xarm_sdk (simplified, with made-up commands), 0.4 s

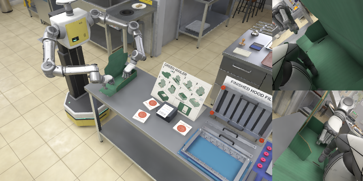R 649 -121 64, -1 19 -98, -3 98 19, 39, tips 13 13 128, 16 89 130, 7 47 80, -11 43 71. L 636 98 5, 0 -8 -100, -5 100 -8, 18, tips 16 -27 120, 17 -76 124, 7 -47 80, -11 -43 71. Base. Camera 1723 -947 1245, -50 54 -68, 73 68 -1
right.set_servo_cartesian([649.3, -121.0, 63.6, 169.3, 0.0, -178.3])
right.set_gripper_position(321)
right.move_thumb(12.9, 12.8, 128.0)
right.move_index(16.0, 89.1, 129.5)
right.move_middle(6.9, 47.1, 80.0)
right.move_ring(-10.8, 43.3, 71.0)
left.set_servo_cartesian([636.1, 97.5, 5.4, -175.6, -0.2, -176.9])
left.set_gripper_position(151)
left.move_thumb(15.9, -26.7, 120.4)
left.move_index(17.1, -75.9, 123.7)
left.move_middle(6.8, -46.7, 80.0)
left.move_ring(-10.6, -43.4, 71.2)
base.move(0.0, 0.0, 0.0)

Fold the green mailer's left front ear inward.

right.set_servo_cartesian([722.5, -156.9, 61.4, 174.4, -0.4, -179.5])
right.set_gripper_position(320)
right.move_thumb(13.0, 12.9, 128.0)
right.move_index(16.0, 88.8, 129.7)
right.move_middle(6.9, 47.1, 80.1)
right.move_ring(-10.5, 44.1, 71.5)
left.set_servo_cartesian([635.2, 99.8, -14.7, -175.0, -0.3, -177.2])
left.set_gripper_position(258)
left.move_thumb(12.8, -13.9, 127.3)
left.move_index(17.3, -76.0, 123.9)
left.move_middle(6.7, -46.5, 80.6)
left.move_ring(-10.6, -43.4, 71.3)
